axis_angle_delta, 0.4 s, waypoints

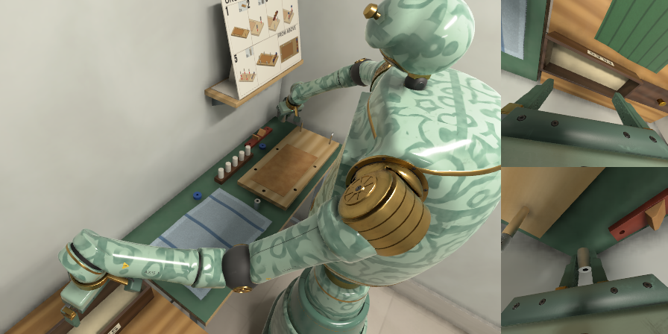R 421 -655 59, 34 -32 -88, 67 74 -1, 21. L 530 418 180, 26 -1 -97, 0 100 -1, 110. Base. Camera 125 608 882, 24 -70 -67, -92 -38 6

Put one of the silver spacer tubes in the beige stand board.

right position: -7.7 1.6 6.3; rotation: 0.32 0.71 -0.62 0.8; gripper: 0.0
left position: 0.0 0.0 0.0
base: 0.0 0.0 0.0
